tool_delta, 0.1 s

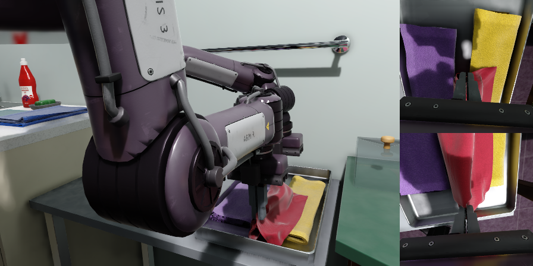R 108 311 548, 4 100 -4, 86 -6 -51, 3. L 200 318 731, 6 100 0, 87 -5 -49, 2. Base. Camera 1104, -1 25 97, 100 4 0

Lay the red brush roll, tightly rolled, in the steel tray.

R500498502500500500497 L500499503500500500498 B500500500
